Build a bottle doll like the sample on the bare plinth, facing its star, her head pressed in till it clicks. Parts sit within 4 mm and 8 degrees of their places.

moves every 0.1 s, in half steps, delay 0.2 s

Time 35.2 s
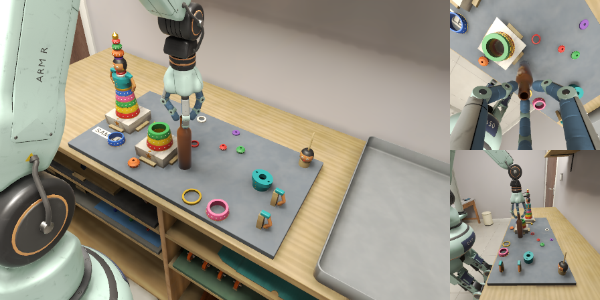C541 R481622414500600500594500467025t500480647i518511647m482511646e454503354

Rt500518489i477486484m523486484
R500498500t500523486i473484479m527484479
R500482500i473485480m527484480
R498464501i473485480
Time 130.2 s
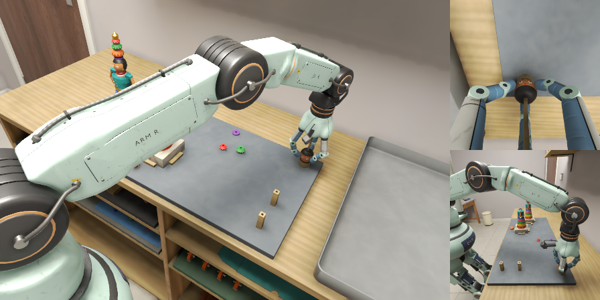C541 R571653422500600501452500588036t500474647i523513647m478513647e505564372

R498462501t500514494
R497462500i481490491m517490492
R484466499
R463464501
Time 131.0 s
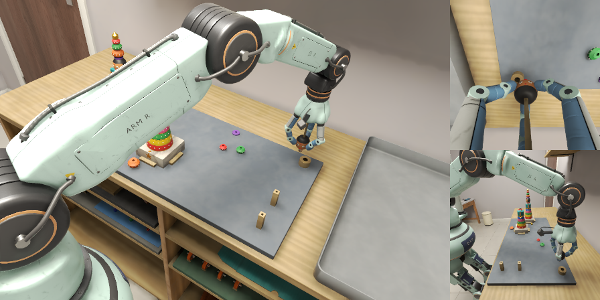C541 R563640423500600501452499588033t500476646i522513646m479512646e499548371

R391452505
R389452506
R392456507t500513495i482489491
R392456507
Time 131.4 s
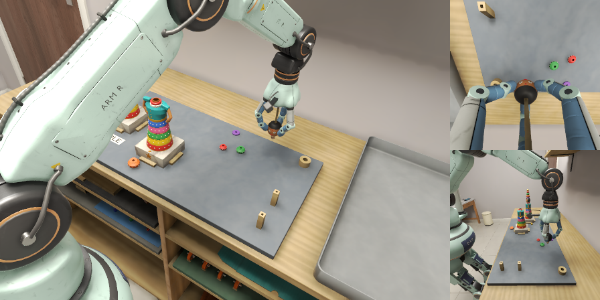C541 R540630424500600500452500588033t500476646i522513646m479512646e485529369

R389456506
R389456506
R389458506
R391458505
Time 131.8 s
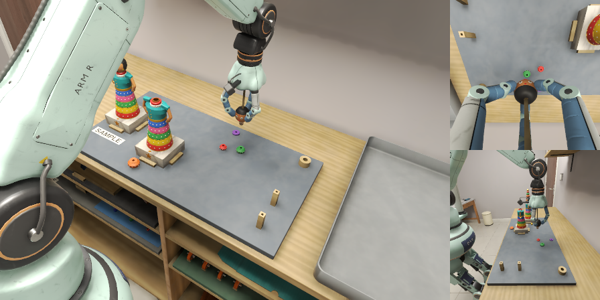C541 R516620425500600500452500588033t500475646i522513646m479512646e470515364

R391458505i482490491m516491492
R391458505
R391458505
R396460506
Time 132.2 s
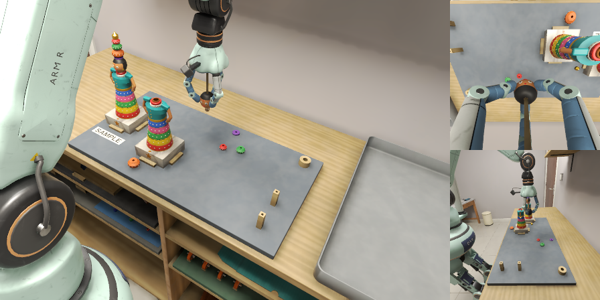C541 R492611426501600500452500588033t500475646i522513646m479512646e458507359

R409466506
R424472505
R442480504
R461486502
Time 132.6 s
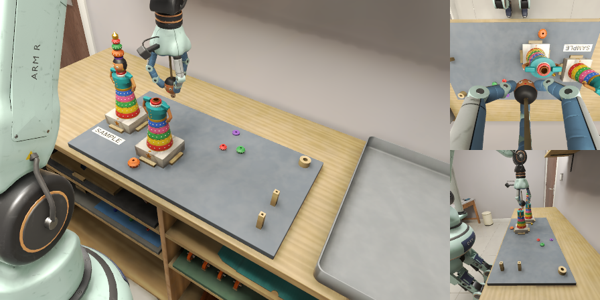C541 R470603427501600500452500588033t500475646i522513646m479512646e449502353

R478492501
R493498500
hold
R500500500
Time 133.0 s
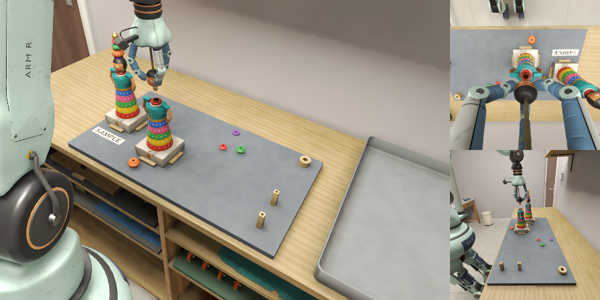C541 R461600428500600500452500588033t500475646i522513646m479512646e446500351

hold
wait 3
R500516500500504500500
R500530500500508500500
R500532500
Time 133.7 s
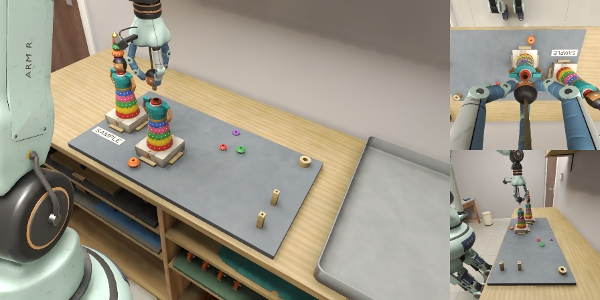C541 R461600428500600500452500588033t500475646i522513646m479512646e446500351

R500522500500502500500
R500514500
R501510502
R501508502
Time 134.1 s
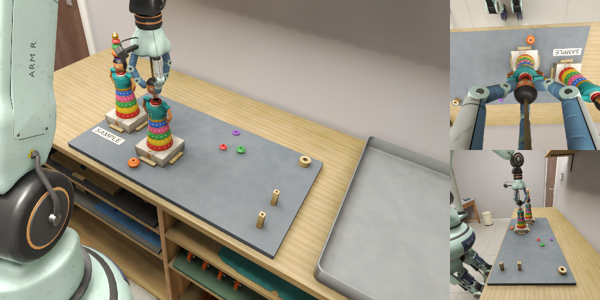C541 R461606428500600500455500589033t500475646i522513646m479512646e446501353

R501506502
R501506502
R500506500
hold
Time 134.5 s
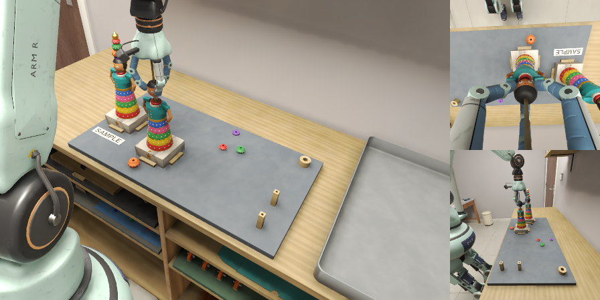C541 R461608428500600500455500589033t500475646i522513646m479512646e447502354

hold
R500500500
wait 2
R500506500
R500514500
R500518500
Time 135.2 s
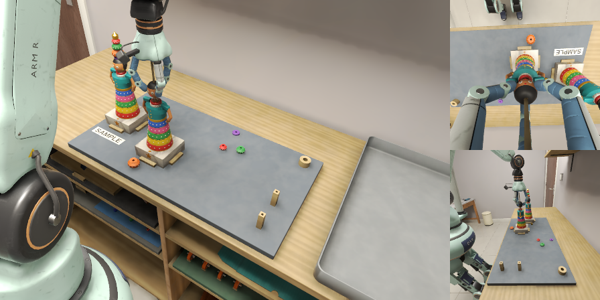C541 R461608428500600500455500589033t500475646i522513646m479512646e447502355

R500518500
R502518499
R502520499
R500514500
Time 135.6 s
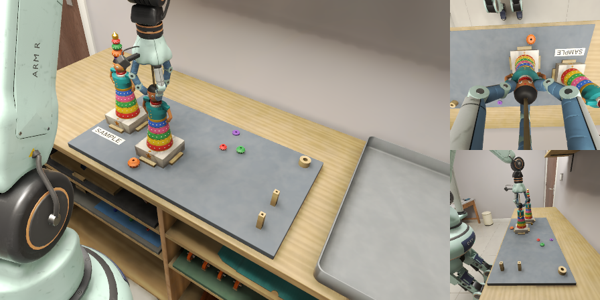C541 R461611428500600500455500589033t500475646i522513646m479512645e447503356

R500514500t500514494i482489491
Rt500515494i481488491m518490492
Rt500516493i480488490
Rm519490491
Ri479487490
R500510500m520489491
R500506500
R500500500
R500500500
R500500500
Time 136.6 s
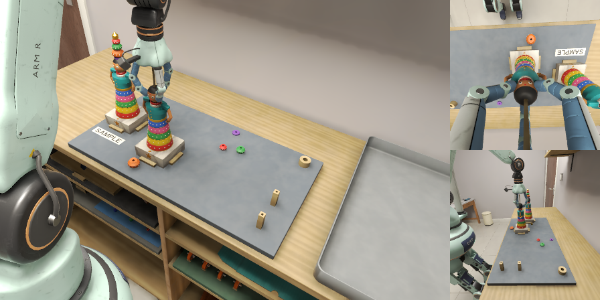C541 R461612428500600500455500589033t500476646i522513645m479512645e447503356

Ri480488490m519490491
hold
Rt500514494i483489492m518491492
Rt500505500i489493497m509496498
Rt500483505i508504504m488508505
Rt500466507i529517506m471517506
Rt500449501i539524504m460523503
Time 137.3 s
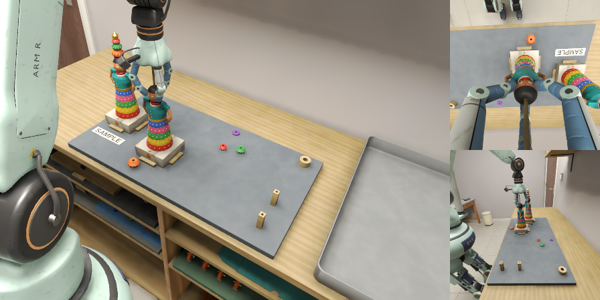C541 R461611428500600500455500589034t500475646i523512645m479512646e447503356

Rt500462498i536522499m462521498
Rt500476494i525515495m473515494
Rt500489496i515508495m485509495
Rt500492497i508505497
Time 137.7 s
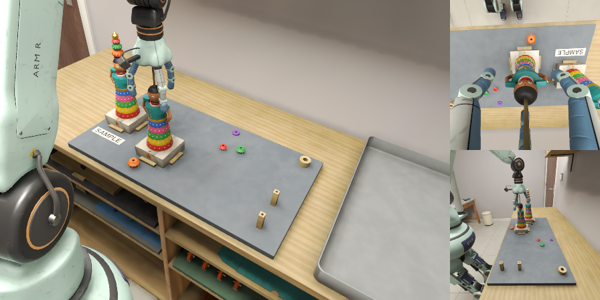C541 R461612428500600500455500589118t500429651i556533651m444532652e447503356

Rt500496499
Rt500498499
R500496500t500507501i495497500m505497500
R500478500t500514500i490494500m510494500
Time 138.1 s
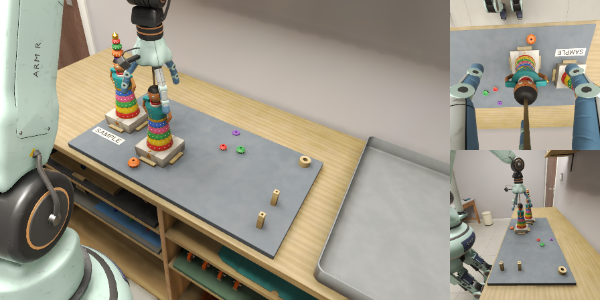C541 R461612428500600500455500589142t500417647i570541647m430541647e447503356

R500454500i490494500
R500434500t500509499i491495499m509495499
R500424500t500506499i491495499m509495499
R500434500t500505500i491495500m509494500
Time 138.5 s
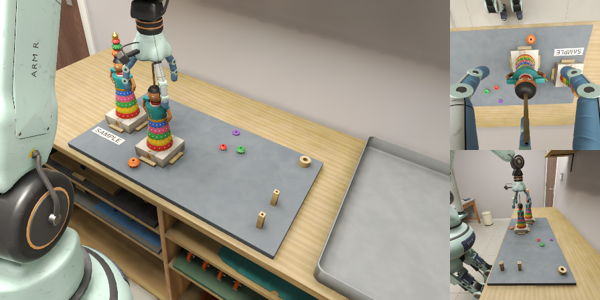C541 R461607428500600500455500589126t500429647i562536647m438536647e446502354

R500446500t500505500i490494500m510494500
R504462502t500507500i489494500m511494500
R511482504t500508500i490494500m510494500
R527504512500498500500t500509500i490494499m510494500
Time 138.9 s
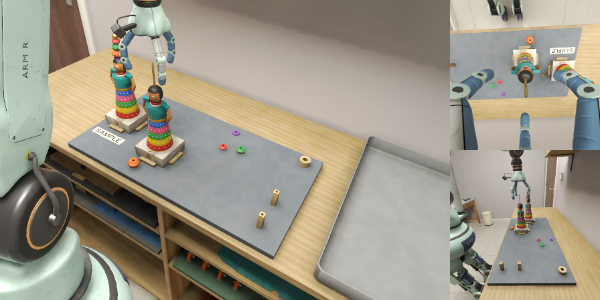C541 R461592428500600500455500589106t500436647i551530647m448530647e445499349

R544524522t500508500i490494495m510494495
R563544530500496500500t500508500i490494492m510494492
R573556533500496500500t500508500i488493487m511494488
R577564535500494500500t500511497i489494490m511494490
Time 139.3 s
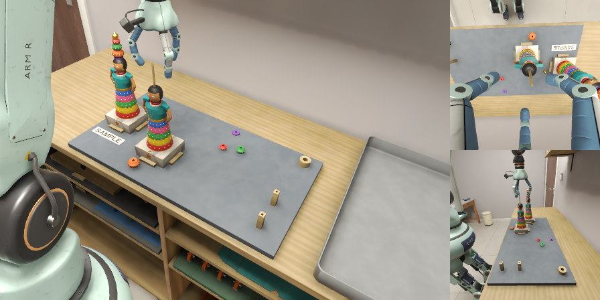C541 R467592430500600500454500589081t500446647i539523645m461523646e447501351

R574566534502494499500t500512493i490494494m510494493
R574570534500496497500t500512490i492496498m509495497
R571570534500496497500t500512489i495497499m504498499
R571572534502494499500t500511493m503498500
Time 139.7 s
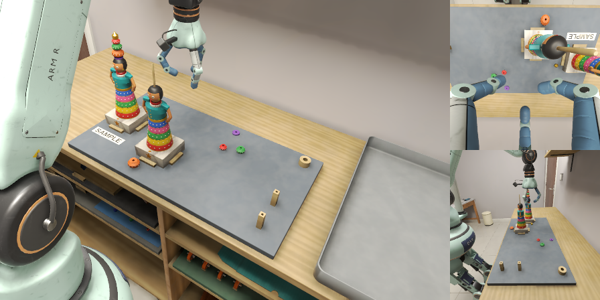C541 R483605438499600500451500587052t500458644i525515633m474515634e455509363

R570574532t500508496i499499500
R569574531502496499500t500506498
R566578530502496499500t500501501
R563582530502496499500t500497501i494496497m506496497
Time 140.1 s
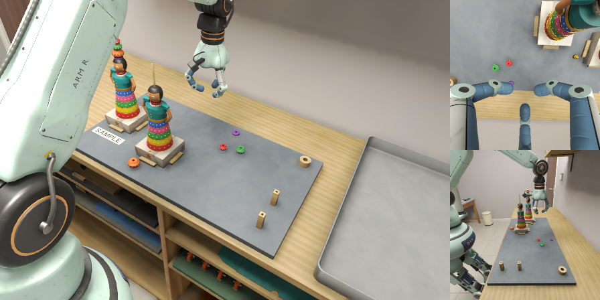C541 R498621445499600500448500585035t500472633i521512632m479512633e464521375

R559580528502496499500t500502500i499500500m501500500
R552578526502496499500i501500500
R544576522
R531564514502498499500i502501501
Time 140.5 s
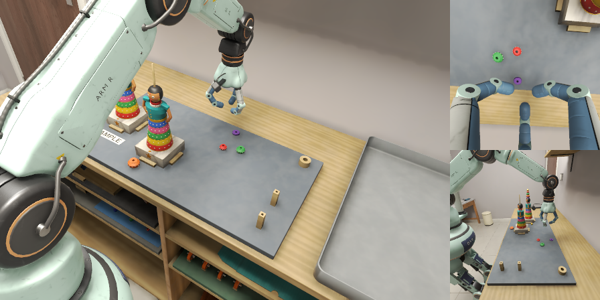C541 R512638451499600500445500584030t500472634i518510631m482510631e474537384

R522554509m499500500
R511538504t500501500m499500500
R504526502
hold
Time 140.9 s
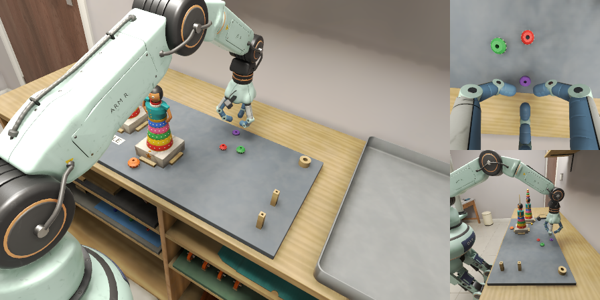C541 R519652454499600500444500583031t500476633i520511633m480512633e479551388

R498504501
hold
hold
hold
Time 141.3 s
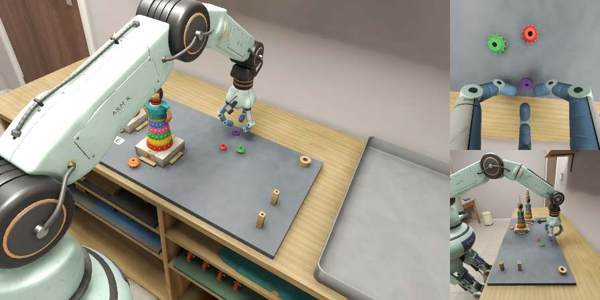C541 R520655455500600500444500583031t500477633i520511633m480511633e480553389

R497518500
R494534502
R494540502
R498534501
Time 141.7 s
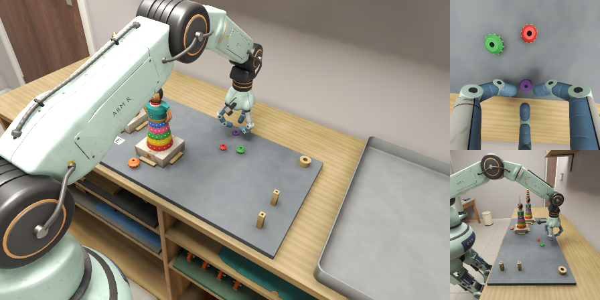C541 R519658455500600500444500583031t500477633i520511633m480512633e480554389

R500528500
R500518500
R500510500
hold
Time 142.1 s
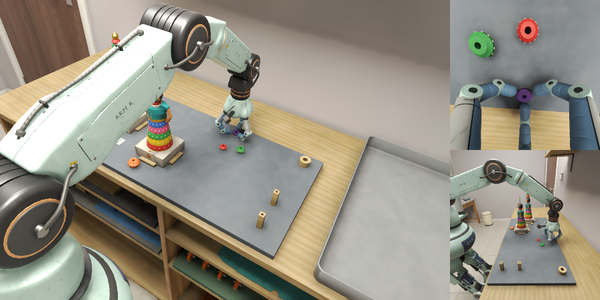C541 R519665455500600500444500583031t500477633i520511633m480511633e480558391

hold
Rt500505500i496498500m504498500
hold
hold
Rt500503500i496498500m504498500
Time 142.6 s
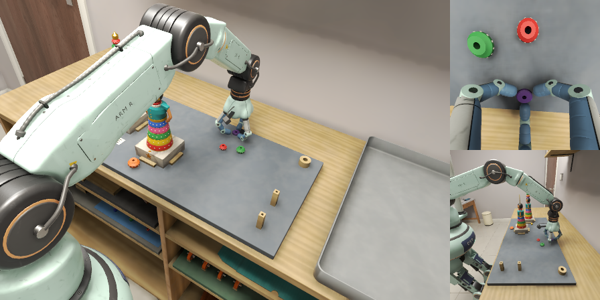C541 R519665455500600500444500583028t500479632i519511632m481511632e480559391

Rt500503500i496498500m504498500
hold
Rt500500499i498499499m502499499
Rt500503498i494497496m506496496
Rt500506496i490494493m510494493
Rt500507496m510494493
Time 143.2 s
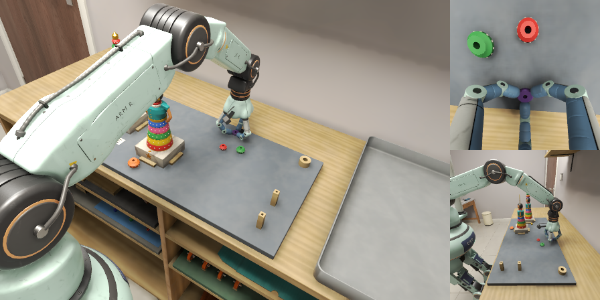C541 R519665455500600500444500583021t500482632i517509633m484509633e480559391

R500500500t500505497i492496495m508496495
R500490500
R500482500t500505497i492495495m508495495
R500478500t500506497i491495495m509495495
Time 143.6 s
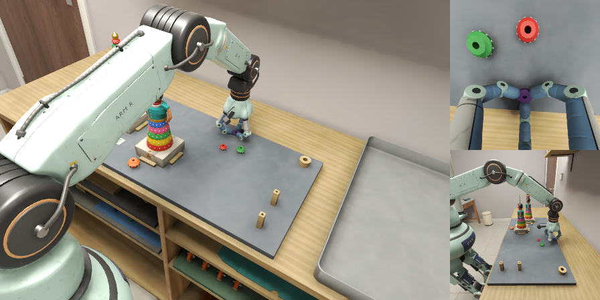C541 R519665455500600500444500583019t500482631i515509631m485508631e480559391

R494470499499498498500
R487456500
R472440499500496500500
R454420499500494500500
